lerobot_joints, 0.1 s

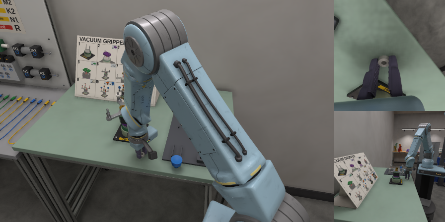R joints 15 43 -9 117 11 25 -31, 478 -174 13, 0 0 -100, 24 97 0, 17. Torso joints 561. Base. Camera 149 261 651, 35 -70 -62, -89 -46 2
{"j1.pos": 15.3, "j2.pos": 43.0, "j3.pos": -9.4, "j4.pos": 116.9, "j5.pos": 11.3, "j6.pos": 24.6, "j7.pos": -30.7, "grip.pos": 24, "t1.pos": 561.3, "forward.pos": 0.0, "left.pos": 0.0, "turn_left.pos": 0.0}

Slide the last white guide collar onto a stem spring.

{"j1.pos": 15.2, "j2.pos": 42.4, "j3.pos": -9.7, "j4.pos": 117.1, "j5.pos": 10.9, "j6.pos": 25.2, "j7.pos": -30.8, "grip.pos": 14, "t1.pos": 561.4, "forward.pos": 0.0, "left.pos": 0.0, "turn_left.pos": 0.0}
